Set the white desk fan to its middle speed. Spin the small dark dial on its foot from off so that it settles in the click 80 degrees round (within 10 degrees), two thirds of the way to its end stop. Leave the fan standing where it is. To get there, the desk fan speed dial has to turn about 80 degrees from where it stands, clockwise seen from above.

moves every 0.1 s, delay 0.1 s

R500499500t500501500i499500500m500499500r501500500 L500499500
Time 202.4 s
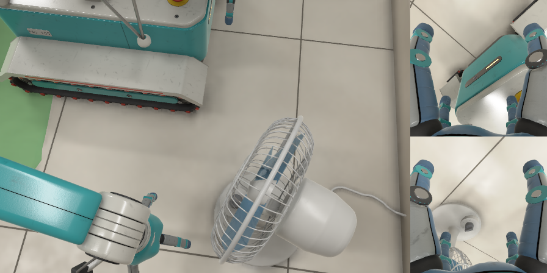C571 R473659257500600499513501599126t500427623i572500623m500572623r428500623e414572282 L514644379500600500488500401126t500573623i573500623m500427623r427500623e530585449

R502504505501505497500t500509500i491500500m500491500r509500500
R505512512504512492500t500512500i488500500m500488500r512500500
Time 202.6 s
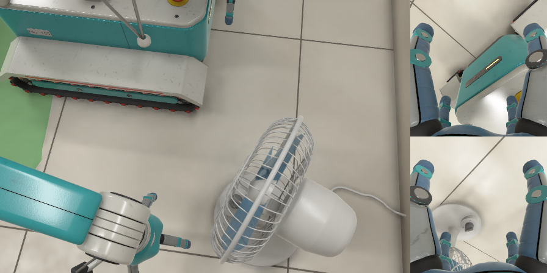C571 R474660257500600499514501599126t500428623i572500623m500572623r428500623e414572282 L514644379500600500488500401126t500573623i573500623m500427623r427500623e530585449

R510522518507519488500t500511500i489500500m500489500r511500500
R516529522510525485500t500508499i490500499m500490499r510500499
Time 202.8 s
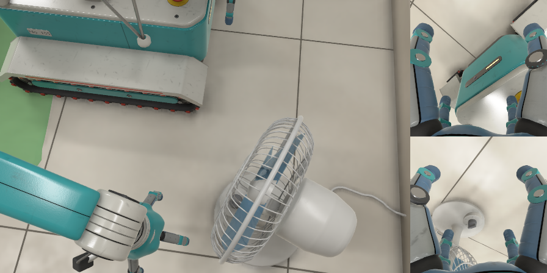C571 R475663261507600503524495597112t500437624i563500624m500563624r437500624e414574286 L514644379500600500488500401126t500573623i573500623m500427623r427500623e530585449

R521532523513529484500t500506500i490500500m500490500r510500500
R524532521515529484500t500505500i489500500m500489500r511500500e518527530
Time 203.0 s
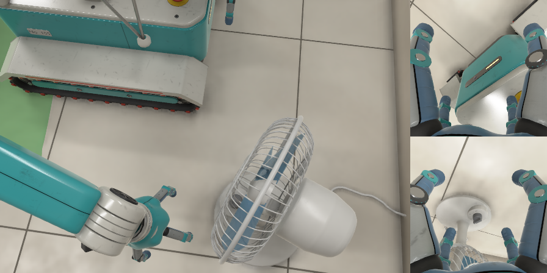C571 R479670266520598509542483589102t500441623i558500623m500558623r442500623e415578292 L514644379500600500488500401126t500573623i573500623m500427623r427500623e530585449

R527532519517528484500t500506500i488500500m500488500r512500500
R529532518519527485500t500507500i489500500m500489500r511500500
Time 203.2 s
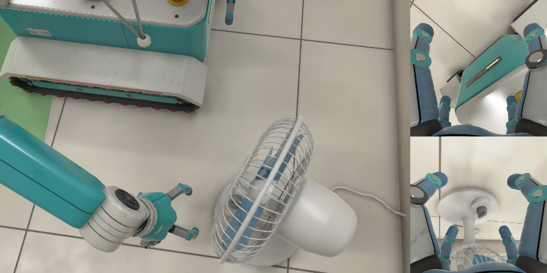C571 R485677270534593515557468576093t500444623i552500623m500551623r449500623e418584298 L514644379500600500488500401126t500573623i573500623m500427623r427500623e530585449

R529529514519524487500t500508500i489500500m500489500r511500500
R527524511518521489500t500508500i488500500m500488500r512500500
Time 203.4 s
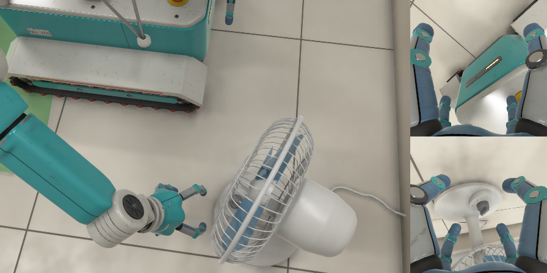C571 R492684274547586520566451557083t500449623i545500623m500545623r455500623e425590302 L514644379500600500488500401126t500573623i573500623m500427623r427500623e530585449

R523518508515516492500t500508500i489500500m500489500r511500500
R518513505512512494500t500508500i495500500m500495500r505500500
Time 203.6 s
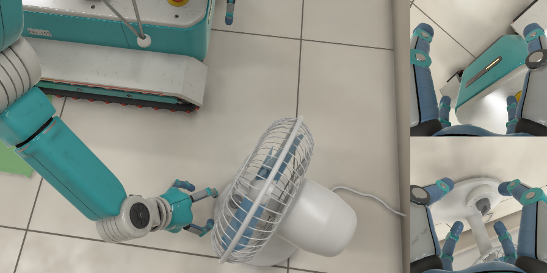C571 R497689277556579523569439540071t500454623i539500623m500539624r461500623e433594303 L514644379500600500488500401126t500573623i573500623m500427623r427500623e530585449

R512508502508507496500t500511500i495500500m500495500r505500500
Rt500502500i495500499m500495499r505500499
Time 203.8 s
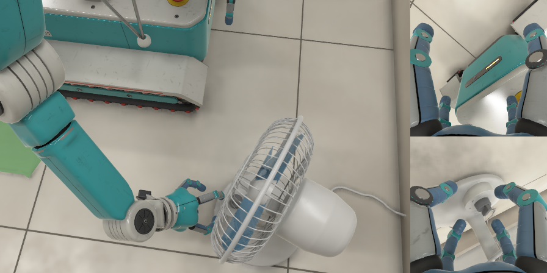C571 R501692277561575525569434530063t500458623i535500624m500535624r465500624e440596303 L514644379500600500488500401126t500573623i573500623m500427623r427500623e530585449

Rt500509498i483500495m500483495r517500495
Rt500505500i499500500m500499500r501500500
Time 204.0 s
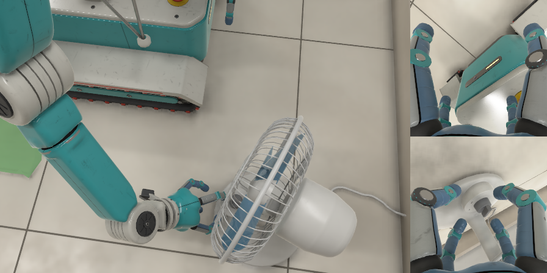C571 R502692278562574525569433528057t500462623i532500623m500532623r468500623e443597303 L514644379500600500488500401126t500573623i573500623m500427623r427500623e530585449

Rt500510498i490500497m500490497r510500497
Rt500502501i508500502m500508502r492500502
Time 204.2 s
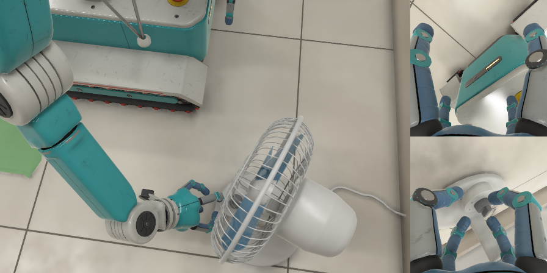C571 R502692277562574525569433529045t500468623i527500622m500527622r473500622e443597303 L514644379500600500488500401126t500573623i573500623m500427623r427500623e530585449

R500498500i506500501m500506501r494500501
R500497500
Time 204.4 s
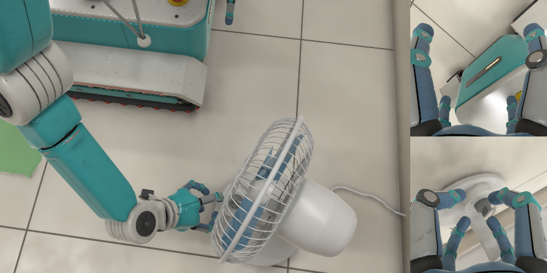C571 R502692277562574525569433529044t500469623i527500622m500527622r473500622e443597303 L514644379500600500488500401126t500573623i573500623m500427623r427500623e530585449

Rt500499500
hold
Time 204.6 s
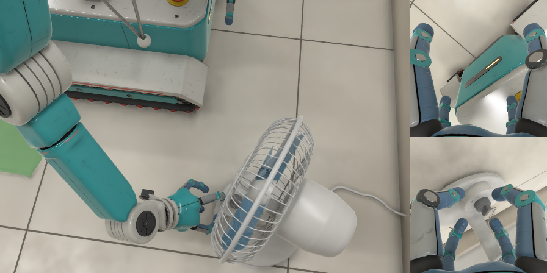C571 R502692277562574525569433529050t500468623i532500623m500532623r468500623e442597303 L514644379500600500488500401126t500573623i573500623m500427623r427500623e530585449

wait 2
Rt500510500m500506500
Rt500508502
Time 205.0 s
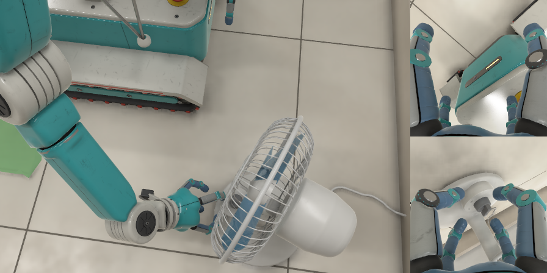C571 R502692277562574525569433529051t500468623i532500623m500532623r468500623e442597303 L514644379500600500488500401126t500573623i573500623m500427623r427500623e530585449

Rt500514498
Rt500521491
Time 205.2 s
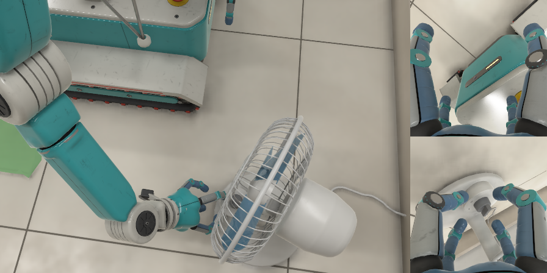C571 R502692277562574525569433529047t500476624i532500623m500537623r468500623e442597303 L514644379500600500488500401126t500573623i573500623m500427623r427500623e530585449

Rt500523487
Rt500520488
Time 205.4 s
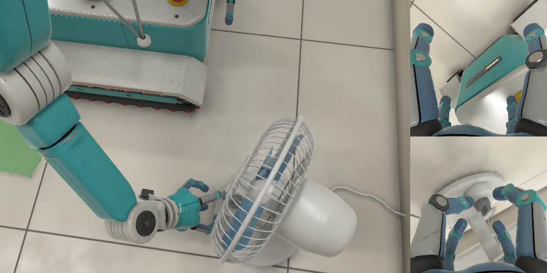C571 R502692277562574525569433529037t500487619i532500623m500538623r468500623e442597303 L514644379500600500488500401126t500573623i573500623m500427623r427500623e530585449

Rt500515489
Rt500513490
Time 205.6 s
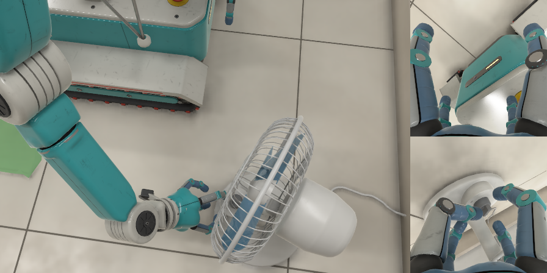C571 R502692277562574525569433529023t500501610i532500623m500538623r468500623e442597303 L514644379500600500488500401126t500573623i573500623m500427623r427500623e530585449

Rt500512491
Rt500511491
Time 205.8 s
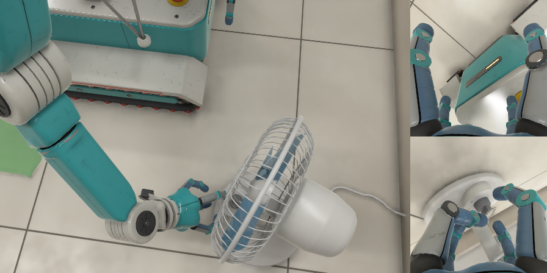C571 R502692277562574525569433529017t500507605i532500623m500538623r468500623e442597303 L514644379500600500488500401126t500573623i573500623m500427623r427500623e530585449

Rt500511487
R500499500500501500500t500511484
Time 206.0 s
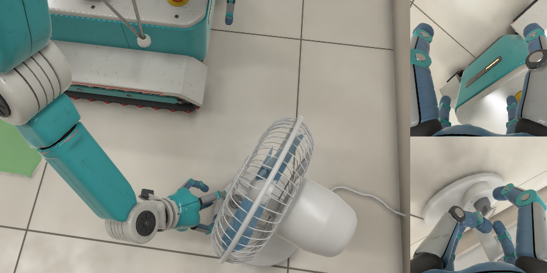C571 R502692277562574525569433529010t500514600i532500623m500538623r468500623e442597303 L514644379500600500488500401126t500573623i573500623m500427623r427500623e530585449

Rt500507489
Rt500504492
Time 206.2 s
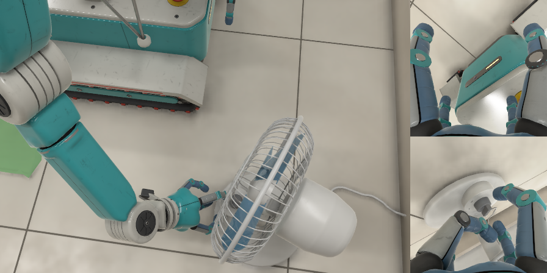C571 R502692277562574525569433528003t500521591i532500623m500538623r468500623e442597303 L514644379500600500488500401126t500573623i573500623m500427623r427500623e530585449

R502499500t500501495
R512501500500499501500
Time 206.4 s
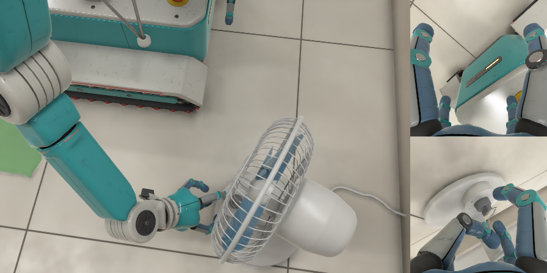C571 R502692277562574525569433528002t500523587i532500623m500538623r468500623e442597303 L514644379500600500488500401126t500573623i573500623m500427623r427500623e530585449

R524503500499499502500t500500497
R528505502499499503500t500500499
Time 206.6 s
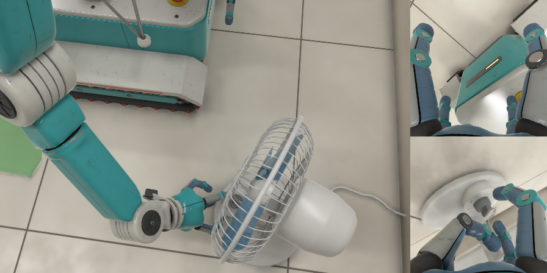C571 R505693277561575525569434529001t500523584i532500623m500538623r468500623e444597303 L514644379500600500488500401126t500573623i573500623m500427623r427500623e530585449

R524506504499500503500
R518506504
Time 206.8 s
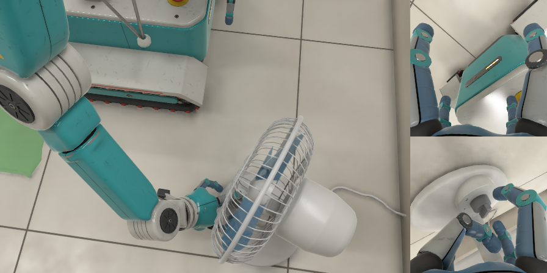C571 R511694278559577525571436529001t500523583i532500623m500538623r468500623e448598302 L514644379500600500488500401126t500573623i573500623m500427623r427500623e530585449

R512504504500500501500t500500501
R507501502
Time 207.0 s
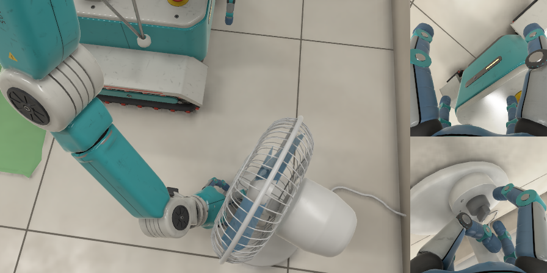C571 R514696279559577524571436529001t500523583i532500623m500538623r468500623e452598301 L514644379500600500488500401126t500573623i573500623m500427623r427500623e530585449

Rt500500501
R500499500t500500501
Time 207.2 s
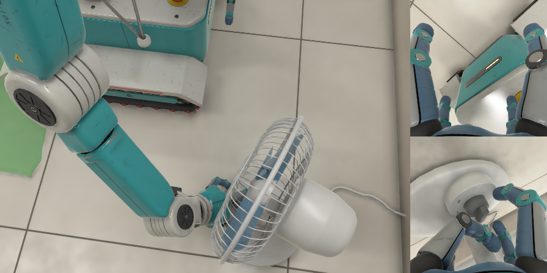C571 R516696279558577525572437530001t500523584i532500623m500538623r468500623e454598301 L514644379500600500488500401126t500573623i573500623m500427623r427500623e530585449

hold
Ri493500501r507500501
Ri495500501r505500501
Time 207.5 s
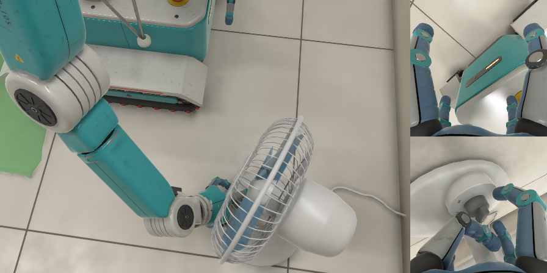C571 R515696279558577525572437530001t500523585i532500623m500538623r468500623e454598301 L514644379500600500488500401126t500573623i573500623m500427623r427500623e530585449

Ri495500501r505500501
Ri494500501r506500501
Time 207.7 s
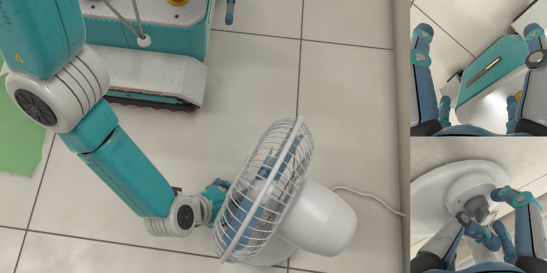C571 R515696279558577525572437530001t500523585i528500624m500538623r472500624e454598301 L514644379500600500488500401126t500573623i573500623m500427623r427500623e530585449

Ri494500501r506500501
Ri493500500r507500500
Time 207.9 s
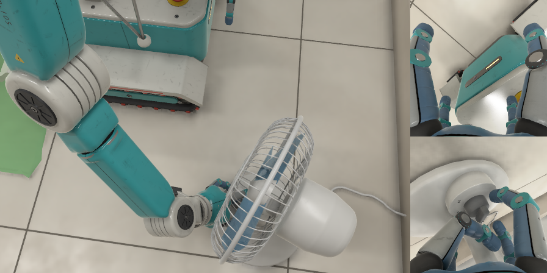C571 R515696279558577525572437530001t500523585i526500624m500538623r474500624e454598301 L514644379500600500488500401126t500573623i573500623m500427623r427500623e530585449

Ri492500499r508500499
Ri492500498r508500498
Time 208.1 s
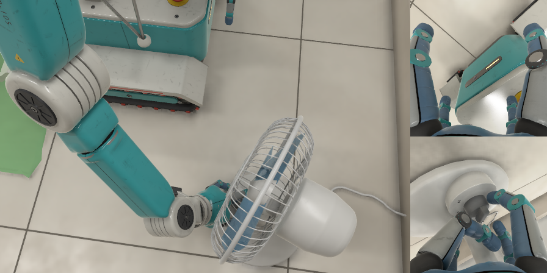C571 R515696279558577525572437530001t500523585i522500625m500538623r478500625e454598301 L514644379500600500488500401126t500573623i573500623m500427623r427500623e530585449

Ri493500498
Ri491500498r509500498
hold
Ri490500497r510500497
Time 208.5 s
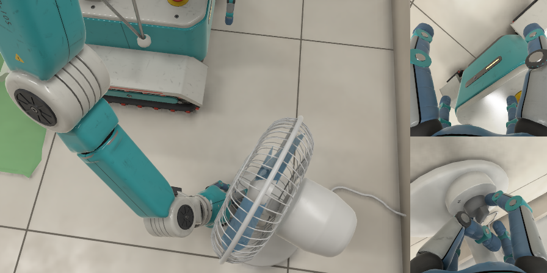C571 R515696279558577525572437530001t500523585i520500625m500538623r480500625e454598301 L514644379500600500488500401126t500573623i573500623m500427623r427500623e530585449

Ri489500496r511500496
Ri488500495r512500495
Re498499496
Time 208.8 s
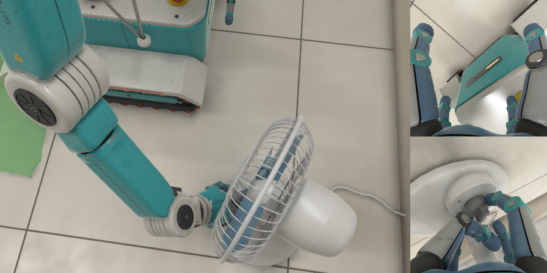C571 R515696279558577525572437530001t500523585i519500625m500538623r481500625e454598301 L514644379500600500488500401126t500573623i573500623m500427623r427500623e530585449

R501499501e496497491
Re496496488
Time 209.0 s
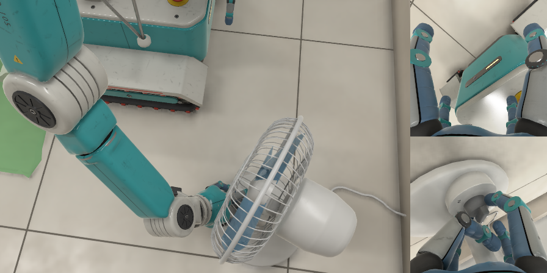C571 R515696279558577525572437530001t500523585i519500625m500538623r481500625e454598300 L514644379500600500488500401126t500573623i573500623m500427623r427500623e530585449

R500499501e498495488
Re499495488
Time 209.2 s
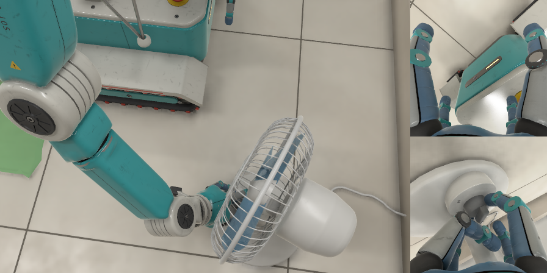C571 R515696279558578524572437530001t500523585i519500625m500538623r481500625e453597298 L514644379500600500488500401126t500573623i573500623m500427623r427500623e530585449

Re500495489
R500499502e500496489
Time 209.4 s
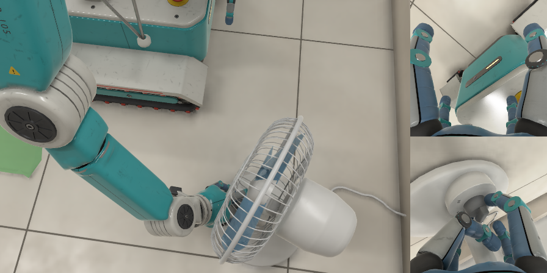C571 R515696279558578524572437530001t500523585i519500625m500538623r480500625e452596295 L514644379500600500488500401126t500573623i573500623m500427623r427500623e530585449

R500499502500504500500e496497494
R500499502500512500500
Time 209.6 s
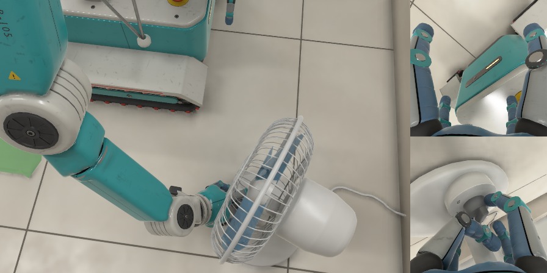C571 R515696279559578523572437528001t500523585i519500624m500538623r480500625e451595292 L514644379500600500488500401126t500573623i573500623m500427623r427500623e530585449

R500499503500517500500
R500499503501519500500
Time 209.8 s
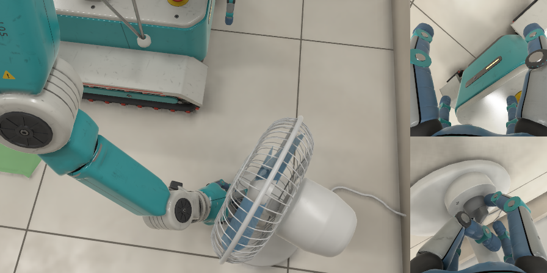C571 R515696279561578515575437519001t500523585i518500624m500538623r480500625e448595294 L514644379500600500488500401126t500573623i573500623m500427623r427500623e530585449

R500499503501520500500i494500497
R500499503500520500500i491500496
